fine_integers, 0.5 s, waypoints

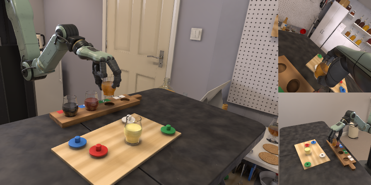R 651 46 1059, 34 3 -94, 93 11 34, 50, tips 20 20 149, 30 89 150, 8 89 150, -13 52 68. Camera 1181 -499 1293, -54 77 -32, 80 59 7
65064,4622,105939,19115,21563,3746,4959,1979,2044,14883,3037,8883,14978,839,8944,14987,-1345,5167,6789

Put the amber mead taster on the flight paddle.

60838,9481,102020,18532,22266,3929,3475,2052,3354,14743,2964,8284,14892,831,8336,14855,-1344,5176,6791
